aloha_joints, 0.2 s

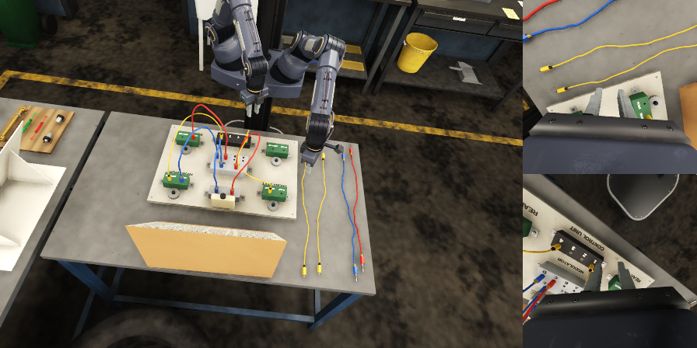R joints -51 46 -22 92 0 53 -15, 432 50 139, 2 3 -100, -75 66 0, 28. L joints 5 54 -3 49 -24 73 -107, 644 327 129, 3 11 -99, 96 -28 0, 28. Torso joints 581. Base. Camera 1412 195 1108, -57 -4 -82, -21 97 10
[0.080, 0.942, -0.060, 0.861, -0.421, 1.273, -1.859, 0.26, -0.898, 0.805, -0.390, 1.606, -0.001, 0.933, -0.258, 0.26, 0.581, 0.000, 0.000, 0.000]

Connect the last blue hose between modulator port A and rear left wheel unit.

[0.062, 0.929, -0.074, 0.897, -0.461, 1.237, -1.881, 0.26, -0.909, 0.832, -0.400, 1.571, 0.008, 0.991, -0.212, 0.26, 0.581, 0.000, 0.000, 0.000]
